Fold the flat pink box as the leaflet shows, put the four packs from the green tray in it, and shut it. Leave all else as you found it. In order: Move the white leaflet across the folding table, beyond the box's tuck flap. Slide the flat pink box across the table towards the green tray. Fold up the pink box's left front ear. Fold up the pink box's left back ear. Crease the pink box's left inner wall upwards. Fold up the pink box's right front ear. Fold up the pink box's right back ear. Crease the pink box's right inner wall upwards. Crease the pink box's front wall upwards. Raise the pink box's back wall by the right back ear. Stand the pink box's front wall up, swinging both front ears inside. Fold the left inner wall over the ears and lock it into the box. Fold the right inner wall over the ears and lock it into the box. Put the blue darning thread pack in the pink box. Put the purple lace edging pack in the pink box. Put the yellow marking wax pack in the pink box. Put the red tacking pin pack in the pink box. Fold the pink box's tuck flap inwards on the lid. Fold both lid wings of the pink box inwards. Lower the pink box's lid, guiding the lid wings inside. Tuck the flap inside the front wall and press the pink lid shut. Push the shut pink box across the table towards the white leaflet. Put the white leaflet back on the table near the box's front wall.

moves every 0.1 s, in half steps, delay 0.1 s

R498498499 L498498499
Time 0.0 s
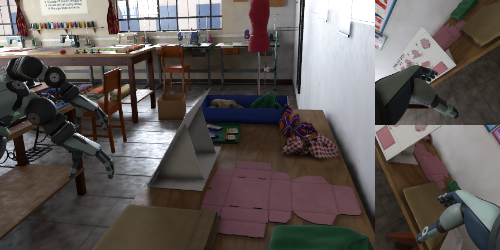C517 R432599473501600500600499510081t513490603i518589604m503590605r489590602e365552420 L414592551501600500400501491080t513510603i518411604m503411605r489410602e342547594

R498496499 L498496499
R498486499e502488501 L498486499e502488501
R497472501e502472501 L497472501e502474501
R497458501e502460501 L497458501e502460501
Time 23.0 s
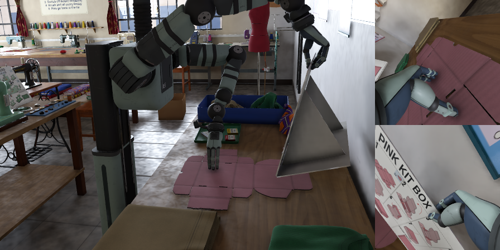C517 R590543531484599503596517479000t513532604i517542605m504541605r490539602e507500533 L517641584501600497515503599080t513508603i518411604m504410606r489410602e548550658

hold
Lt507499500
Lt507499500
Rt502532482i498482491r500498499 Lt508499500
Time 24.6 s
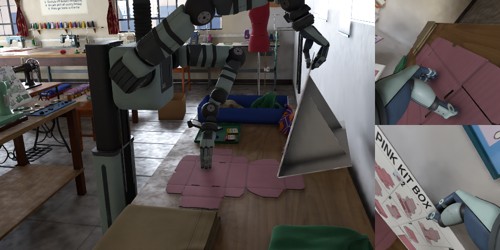C517 R590543531484599503596517479000t513532604i518542605m504541605r489540602e507500533 L512641586501600498515502599080t515508603i518411604m503412605r489410602e548551658

Lm501501501
Lt502499500
hold
hold
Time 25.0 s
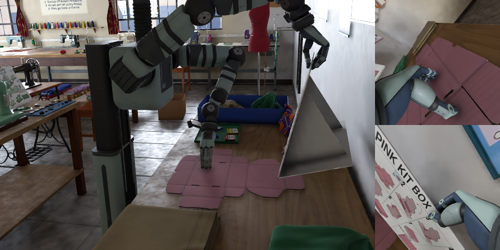C517 R590543531484599503596517479000t513532604i519542605m504541605r489540602e507500533 L512641586501600498515502599080t515508602i518411604m503411605r489410602e548551658

Lm501500502
Lt501498501
hold
hold
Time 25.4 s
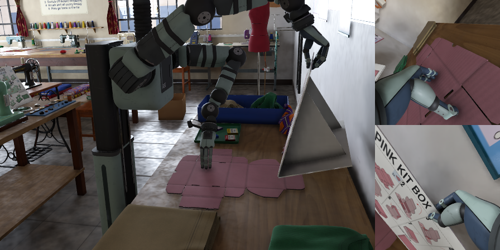C517 R590543531484599503596517479000t513532604i519542605m504541605r489540602e507500533 L512641586501600497515503599080t514508602i518411604m503411606r489410602e548552659

Lt501498500
Lt500498500m501499500
hold
Rr501496498
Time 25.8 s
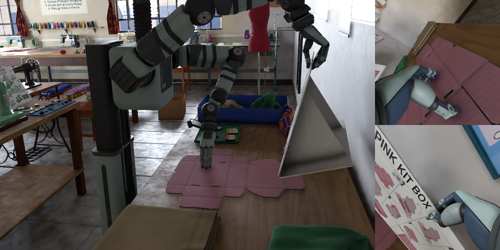C517 R590543531484599503596517479000t513532604i519541605m504541605r489540602e507500533 L512641586501600497515503599080t514508602i518411604m503411606r489410602e548552659

hold
hold
L478514513m501499501
L462514525t500499500
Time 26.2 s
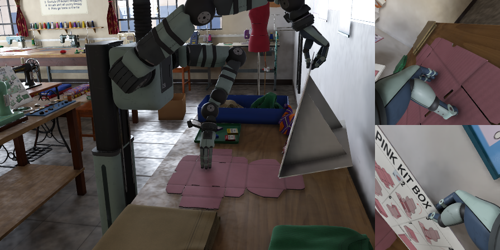C517 R590543531484599503596517479000t513532604i519541605m504541605r490540602e507500533 L512641586501600498515502599080t514508602i518411604m503411605r489410602e548552658

L448514533t502499500
L447514534t505500500
L447512534t507500501m502504501e491538526
L453512532t508501501m502506501e489538526
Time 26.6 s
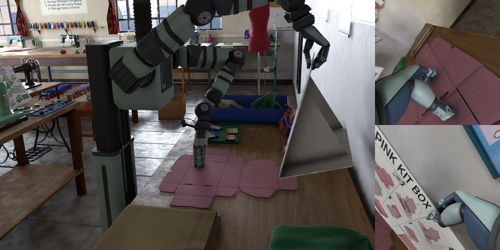C517 R590543530484599503596517479000t513532604i519541605m504541605r490540602e507500533 L504641590501600498515502599080t508506602i518411604m502406605r489410602e548555660

L467512522t509500501m502507501
Lm502507501
Lt507499500m502507501
Lt507499500m502508501
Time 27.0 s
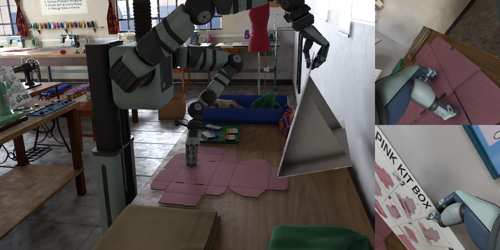C517 R590543531484599503596517479000t513532604i519541605m504541605r490540602e507500533 L498641593501600499515501599080t512508602i518411604m503407604r489410602e547559663

Lm502509502
Lm501509502
Lt506498501m501510502
hold
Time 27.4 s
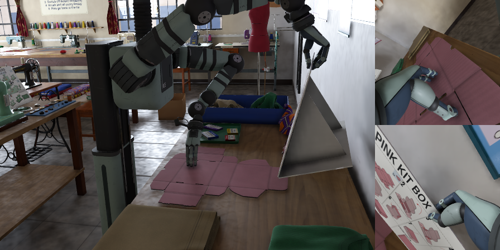C517 R590543530484599503596517479000t513532604i519541605m504541605r490540602e507500533 L498641593501600499516501599080t513509602i518411604m504407604r489410602e547559663

Lm501510503
hold
Lt505498500
Lm500508502
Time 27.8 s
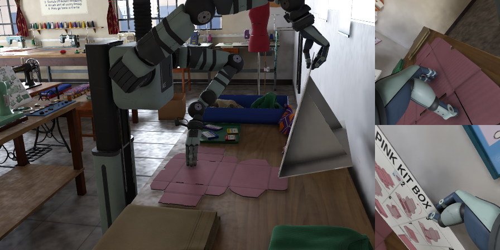C517 R590543530484599503596517479000t513532604i519541605m504541605r490540602e507500533 L498641593501600498516502599080t513509602i518411604m504410605r489410602e546559663

Lm500508502
hold
Rt503532482
Lt503498501m500507502
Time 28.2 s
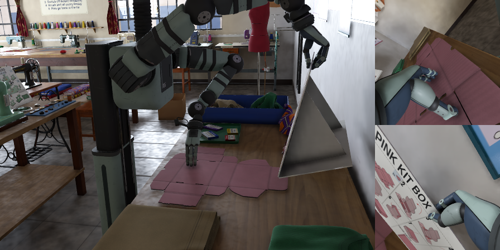C517 R590543531484599503596517479000t513532604i519541605m504541605r490540602e507500533 L498641593501600497516503599080t514508602i518411604m504411605r489410602e546559664

hold
hold
Lt503498500
hold
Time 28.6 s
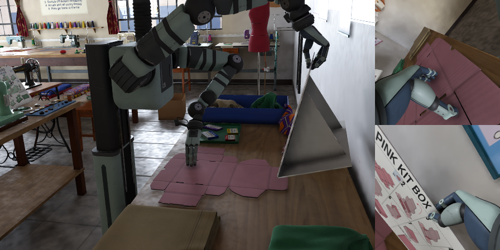C517 R590543531484599503596517479000t513532604i519541605m504541605r490539602e507500533 L498641593500600497515503599080t514509602i518411604m504411605r489410602e546559664

Lm500506501
hold
hold
Lm500506502
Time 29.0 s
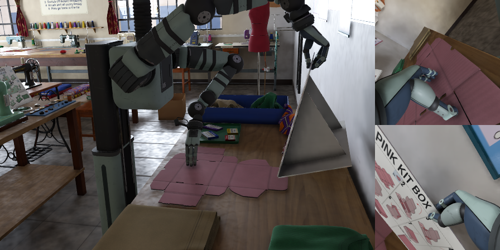C517 R590543531484599503596517479000t513532604i519542605m504541605r490539602e507500533 L498641593500600497515502599080t514508602i518411604m504411605r489410602e546559664

hold
hold
hold
Lm500505502
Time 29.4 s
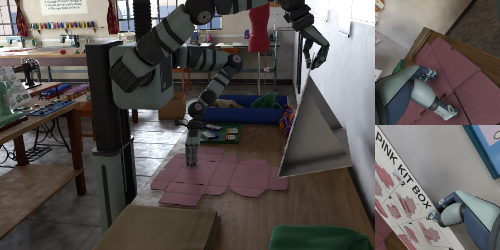C517 R590543531484599503596517479000t513532604i519542605m504541605r490539602e507500533 L498641593500600497516503599080t514508602i518411604m504411605r489410602e546559664

hold
hold
hold
hold
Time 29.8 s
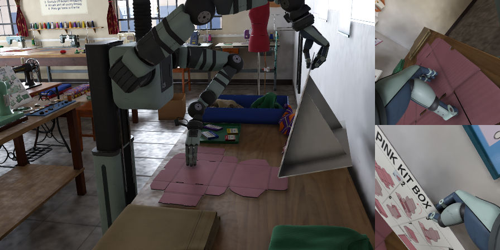C517 R590543531484599503596517479000t513532604i519542605m504541605r490539602e507500533 L498641593501600497516503599080t514508602i518411604m503411606r489410602e546559664

Lm499505501
Lt502499501
hold
hold
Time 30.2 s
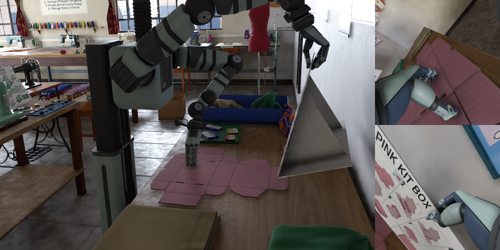C517 R590543531484599503596517479000t513532604i519542605m504541605r490539602e507500533 L498641593500600497516503599080t513508602i518411604m503411605r489410602e546559664

Lt503498500m500504501
hold
Lm500503501
hold
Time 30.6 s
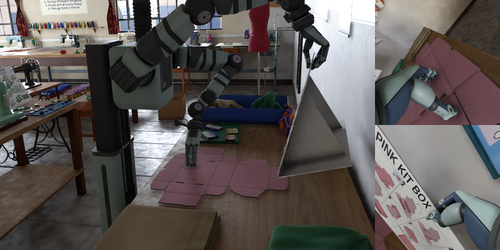C517 R590543531484599503596517479000t513532604i519542605m504541605r490539602e507500533 L498641594500600498516502599080t513508602i518411604m503411605r489410602e546559664

Rt504532481r501495497 Lm500504502
hold
hold
hold
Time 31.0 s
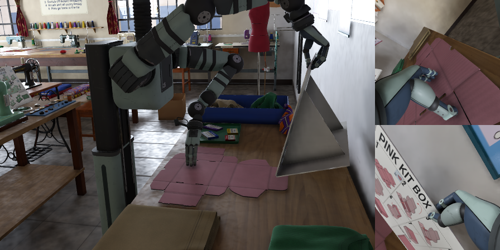C517 R590543531484599503596517479000t514532604i519542605m504541605r490539602e507500533 L498641594500600498516502599080t513508602i518411604m503410605r489410602e546559664

hold
Rr501497499
hold
hold
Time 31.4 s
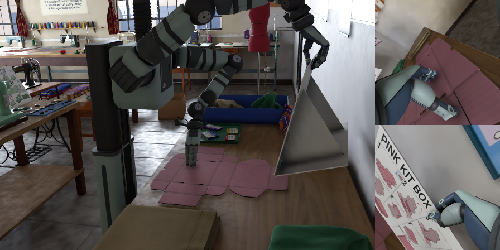C517 R590543531484599503596517479000t514532604i519542606m504541605r490539602e507500533 L498641594500600497516502599080t513508602i518411604m503410605r489410602e546559664

hold
Lm501504502
hold
hold
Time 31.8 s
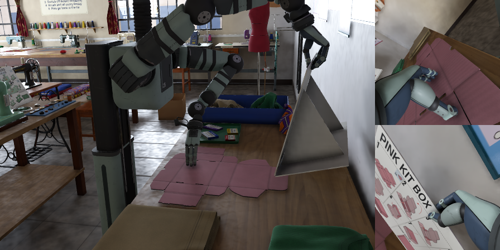C517 R590543531484599503596517479000t514532604i519542606m504541605r490539602e507500533 L498641594500600497516503599080t514508602i518411604m503410605r489410602e546559664

Lm500504501
hold
hold
hold
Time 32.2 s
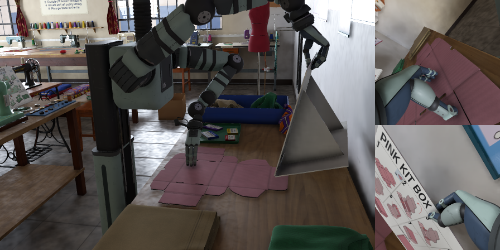C517 R590543531484599503596517479000t514532604i519542606m504541605r490539602e507500533 L498641594500600497515502599080t514508602i518411604m503411605r489410602e546559664

hold
hold
hold
hold
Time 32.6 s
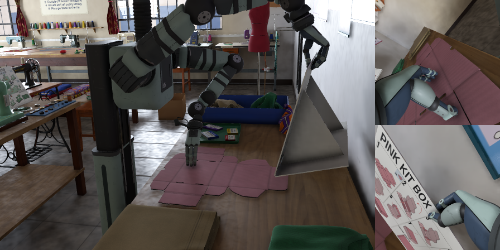C517 R590543531484599503596517479000t514532604i519542606m504541605r490539602e507500533 L498641594500600498515502599080t514508602i518411604m503411605r489410602e546559664

Lm500503502
hold
Rt502531482
Lm500503501
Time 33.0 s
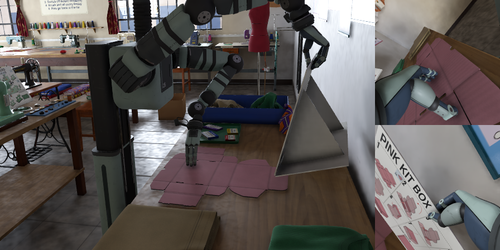C517 R590543531484599503596517479000t514532604i519542606m504541605r490539602e507500533 L498641594500600497516503599080t514508602i518411604m503410605r489410602e546559664

hold
hold
hold
hold
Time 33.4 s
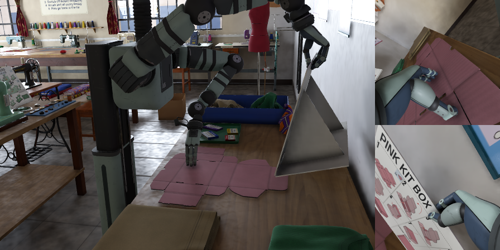C517 R590543531484599503596517479000t514532604i519542606m504541605r490539602e507500533 L498641594500600498515502599080t514508602i518411604m503410605r489410602e546559664

hold
hold
hold
hold
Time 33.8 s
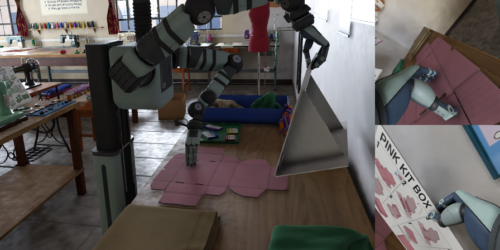C517 R590543531484599503596517479000t514532604i519542606m504541605r490539602e507500533 L498641594500600498516502599080t514508602i518411604m503410605r489410602e546559664

R504532495500498500500 L509492503
R514564490500496500500 L527472503
R520584486500494500500 L558458497t499502502m500502501
R520580486500494500500 L584456496t497503501m500498499
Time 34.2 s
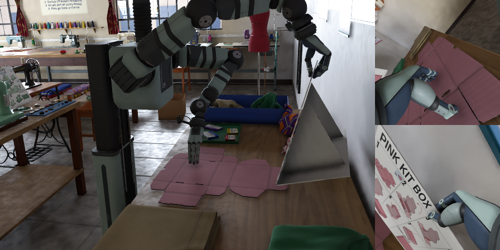C517 R592552529483599503597517481000t514532604i519542605m504541605r490539602e508502530 L502638594501600499515501599080t516507602i518411604m503413606r489410602e547555664

R515578488501494498500 L594454506500500500500t497503500
R514574490 L591448518498502499500
R511562493500498500500 L585442530496502501500e467442569
R508548496 L580438537494502500500
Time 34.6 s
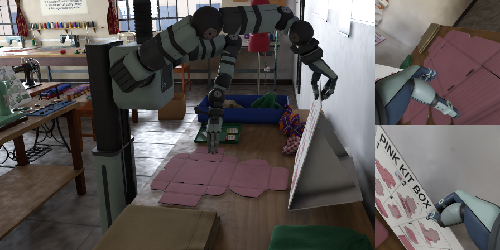C517 R597568527484599503597517484000t514532604i519542605m504541605r490539602e511509524 L521628596500600498516502599080t513511603i518411604m503411605r489410602e545538671

R513532498499498497500 L579436541494502500500
R523522495 L579436541496502501500
R533518491499500496500 L578436538496502501500
R538518490 L580436539496502501500
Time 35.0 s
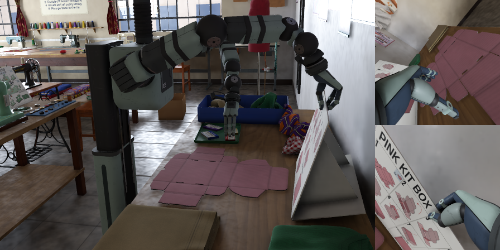C517 R601574526485599502598515485000t514532604i519542605m504541605r490539602e515515525 L538615604500600494517506598080t513511603i518411604m503411605r489410602e536528685

R538520490499500496500 L580438539496502501500
R538522490499500496500 L578438538496502501500
R538522490500500494500 L578438538496502501500
R534520495498498495500 L573440534496502501500
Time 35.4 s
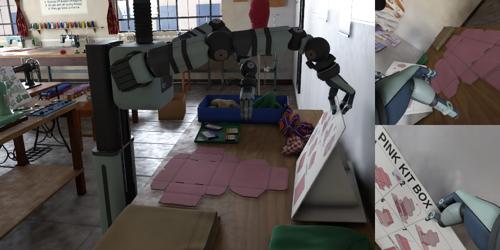C517 R610578523487599502598513484000t514532604i519542606m504541605r490540602e521527534 L555601612499599490518510598080t513511603i518411604m503411605r489410602e530523692

R520514498 L545462522
R504508501 L514484507
hold
hold
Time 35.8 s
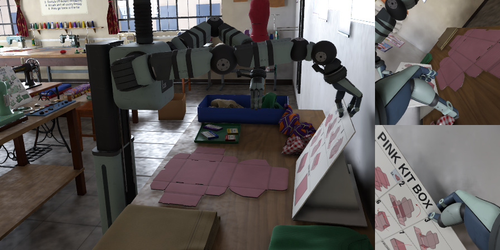C517 R614580522488599502598512484000t514531604i519543606m504541605r490540603e523537537 L563595616499599488519512597080t513511603i518411604m503411605r489410602e528520693

Rt502532482i497481490r501495497
hold
L499500497498500499500
L497500497
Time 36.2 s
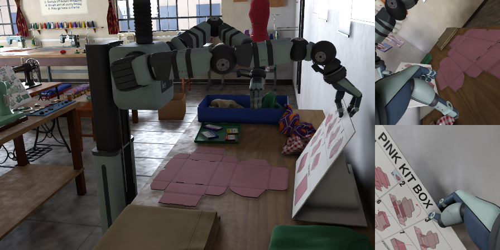C517 R614580523488599501598512485000t514532604i517542605m504541605r490540602e523537537 L563595616499599488519512597080t513511603i518411604m503411605r489410602e528520693

hold
hold
hold
Rt500517493i499490496m500496498r500497499
R496500501t500499500i500499500m500499500r500499500
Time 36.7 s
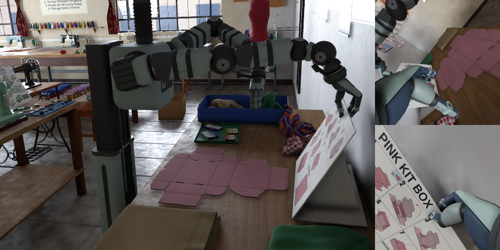C517 R614580523488599501598512485000t514532604i517543605m504541605r490540602e523537537 L563595615499599487519513597080t513511603i518411604m503411605r489410602e528521693

Ri501500500m500501500r500501500
Ri501500500
Rt500501500i500502500m500502500r500502500
R494498498499500497500t500501499i499501499e499494497
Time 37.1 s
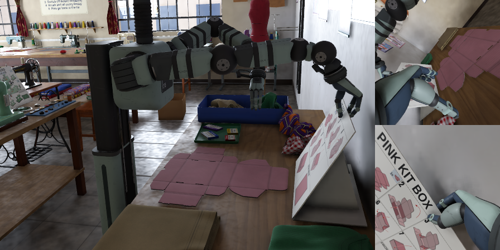C517 R615580523488599501598512484003t513528604i518545606m504542605r490541603e523537537 L563595615499599487519513597080t513511603i518411604m503411605r489410602e528521693

R499480496500502489500t500498499i500506499m500505500r501505500e494466492
R503462492498502480500t500494500i500512499m500511500r500510500e487440483 Le505506498
R491452495496500475500t499490500i500516496m500513500r500514500
R478454503496496475500t499489501i500513499m500511500r499516499
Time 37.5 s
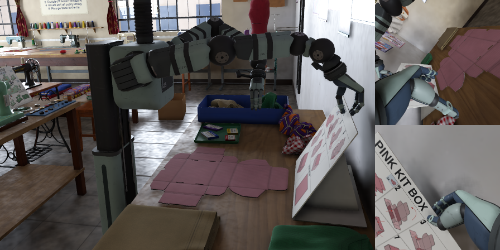C517 R616575522497600500599503484015t513525604i517553605m504551605r490549603e522530535 L563595615499599487519513597080t513511603i518411604m503411605r489410602e528521693

R469452510496490475500t500489500i500510500m500513499r499514499
R450470522498476482500t500489500i500508501m500512500r500510500
R428486540499462491500t500491500i500507501m499510500r500509500
R412498551501450498500t500495500
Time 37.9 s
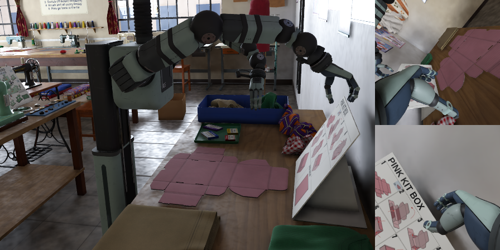C517 R609567526513599499599487496043t513511604i517566605m504566605r490566602e511512519 L563595615499599487519513597080t513511603i518411604m503411605r489410602e528521693

R407504558500440500500t500499500
R414518557499436502500m500501500
R428532553499434504500
R442546549495434507500
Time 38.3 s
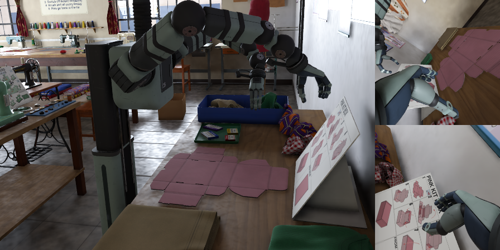C517 R592569537513599503592487537048t513508604i517570606m503570605r490570602e499506506 L562595615499599487519513597080t513511603i518411604m503411605r489410602e528521693

R451552548495434507500
R455554548495434509500
R457552549495436509500
R458550547494436506500
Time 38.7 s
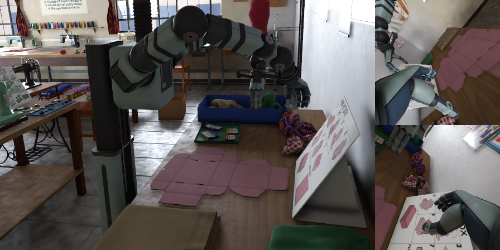C517 R582579547506600504565493575048t513509604i517570606m503570605r490570602e499509504 L563595615499599487519513597080t513511603i518411604m503411605r489410602e528521693

R456552546494436506500e536530525
R466538535496452505500
R483518517499476504500
hold
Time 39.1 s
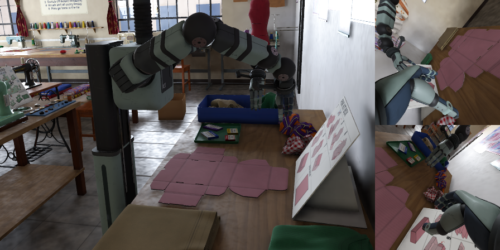C517 R575589556501600501532498595048t513509604i517570606m503570605r490570602e505514508 L563595615499599487519513597080t513511603i518411604m503411605r489410602e528521693

hold
hold
B497499500
B488498499
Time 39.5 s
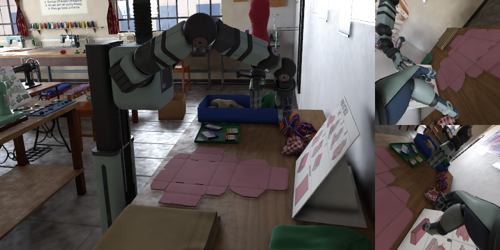C517 R575589556501600501532498595048t513509604i517570606m503570605r490570602e506514509 L563595615499599487519513597080t513511603i518411604m503411605r489410602e528521693

B475496498
B462493496
L487492502501500498500 B452491496
L490494499 B443490495
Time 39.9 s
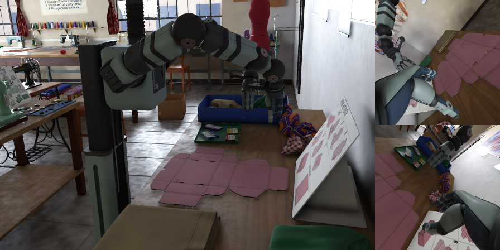C517 R563589555501600501532499595048t513509604i517570606m503570605r490570602e496513508 L552595615498599487520513597080t513511603i518411604m503411605r489410602e519521694

B438489495
R500502500 B434488494
B434488494
B435488494
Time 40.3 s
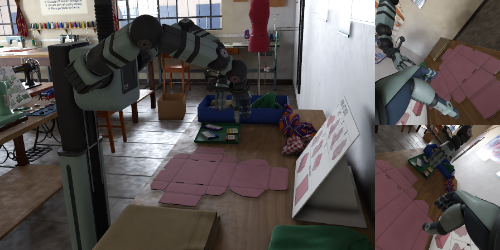C517 R535589555501600501534499594048t513509604i517570606m503570605r490570602e470514509 L525595615499599488521512597080t513511603i518411604m503411605r489410602e495521694

B440489495
B446490496
B455492496
B465493497
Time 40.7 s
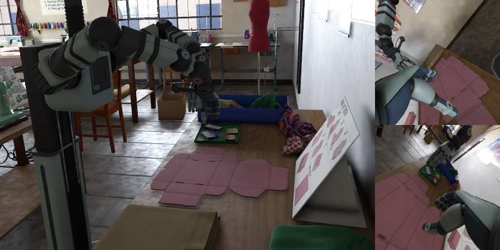C517 R510588555501600501535498594048t513509604i517570606m503570605r490570602e443514511 L500595615499599488523512597080t513511603i518411604m503411605r489410602e471521694

B477496498
B490498499
hold
hold
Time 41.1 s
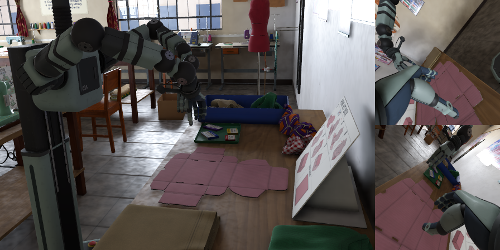C517 R501588555501600501536498593048t513509604i517570606m503570605r490570602e431514512 L492595615499599488523512596080t513511603i518411604m503411605r489410602e461521694

hold
hold
hold
hold
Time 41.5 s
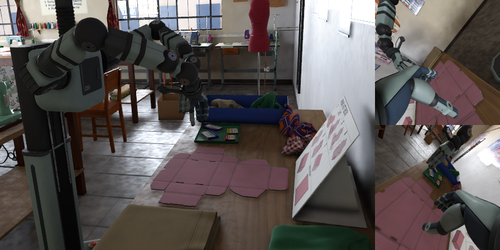C517 R502589555501600501536499593048t513509604i517570606m503570605r490570602e431514511 L493595615498599488523512596080t513511603i518411604m503411605r489410602e461521695

hold
hold
hold
hold
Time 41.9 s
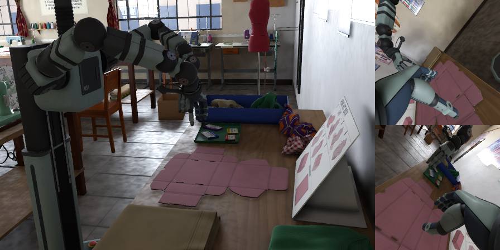C517 R502589555501600501536499593048t513509604i517570606m503570605r490570602e431514511 L493595615498599488523512596080t513511603i518411604m503411605r489410602e461521695

R496500501 L496500501
R496512499e504518501 L496512501e503514497
R498530499e504534501 L498530499e503532497
R499546497e504548501 L498546499e504544495
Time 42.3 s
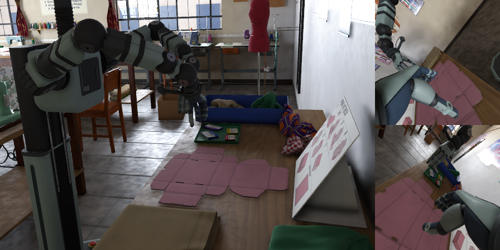C517 R502591555501600501536499593048t513509604i517570606m503570605r490570602e431515511 L492597616498599488523512596080t513511603i518411604m503411605r489410602e461522695

R498554499e506552502 L501554498e506548494
R498548499e504550501 L498548499e504546495
R496542501e504548501 L496542499e503544497
R496538499e502546501 L496538499e501544498
